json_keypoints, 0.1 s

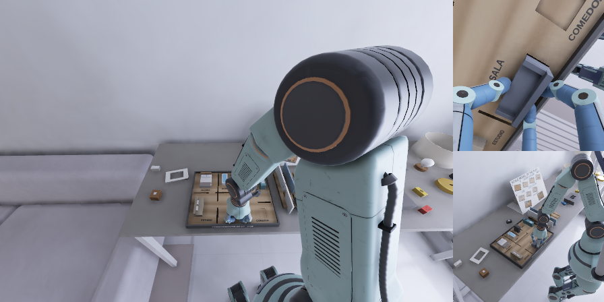R 290 42 46, 3 -1 -100, -94 35 -3, 34, tips 0 -34 147, 18 12 144, -16 11 145. Base. Camera 50 181 692, 67 -26 -69, -36 -93 0
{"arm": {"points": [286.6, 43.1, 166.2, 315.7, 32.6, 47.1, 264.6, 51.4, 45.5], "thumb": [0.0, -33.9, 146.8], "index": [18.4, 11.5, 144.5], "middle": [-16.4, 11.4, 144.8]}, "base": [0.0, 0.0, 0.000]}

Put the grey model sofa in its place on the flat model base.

{"arm": {"points": [287.4, 42.7, 166.0, 308.3, 35.2, 46.4, 271.5, 48.8, 45.6], "thumb": [0.0, -25.0, 144.4], "index": [19.5, 7.4, 144.3], "middle": [-16.6, 4.8, 143.5]}, "base": [0.0, 0.1, 0.000]}
